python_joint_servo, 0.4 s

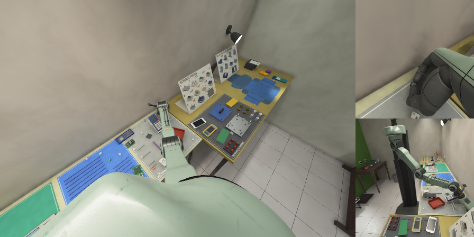R joints -53 41 46 -3 -46 36, 534 644 0, -15 31 -94, 91 42 0, 3, tips 22 39 128, 24 70 131, 8 52 89, -13 48 79. Torso joints 614. Base. Head 40 52. Camera 88 49 805, 47 40 -78, 64 -76 0
arm.servo_j([-0.920, 0.714, 0.806, -0.049, -0.800, 0.620])
arm.gripper.move(0.003)
arm.move_thumb(0.022, 0.039, 0.128)
arm.move_index(0.024, 0.070, 0.131)
arm.move_middle(0.008, 0.052, 0.089)
arm.move_ring(-0.013, 0.048, 0.079)
torso.move(0.614)
base.move(0.000, 0.000, 0.000)
head.move(0.701, 0.901)

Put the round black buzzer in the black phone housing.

arm.servo_j([-0.920, 0.712, 0.821, -0.048, -0.813, 0.620])
arm.gripper.move(0.001)
arm.move_thumb(0.023, 0.044, 0.126)
arm.move_index(0.025, 0.065, 0.129)
arm.move_middle(0.008, 0.052, 0.082)
arm.move_ring(-0.013, 0.048, 0.073)
